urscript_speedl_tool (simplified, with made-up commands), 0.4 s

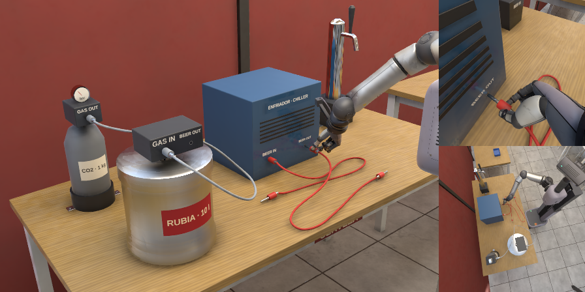R 293 686 1484, -68 72 11, 64 51 58, 5, tips 15 27 104, 13 51 105, 6 38 52, -9 36 47. Base. Camera 749, -2 41 91, 100 4 0

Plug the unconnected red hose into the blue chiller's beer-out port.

speedl(in_tool([0.008, 0.001, 0.005, 0.00, 0.00, 0.00]), a=5)
rq_move(255)
set_thumb([0.000, 0.000, 0.000])
set_index([0.000, 0.000, 0.000])
set_middle([0.000, 0.000, 0.000])
set_ring([0.000, 0.000, 0.000])
set_base([0.000, 0.000, 0.000])
